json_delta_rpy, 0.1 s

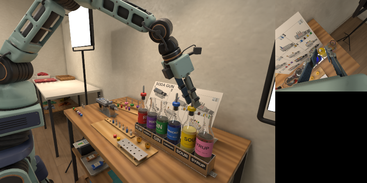R 546 -485 265, 46 -21 -86, -43 -90 0, 34. Base. Camera 63 -734 422, 63 74 -24, 77 -64 1

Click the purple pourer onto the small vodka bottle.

{"arm": {"position": {"x": -2.8, "y": 6.1, "z": 13.2}, "rotation": {"roll": 0.0, "pitch": -0.1, "yaw": -0.2}}}
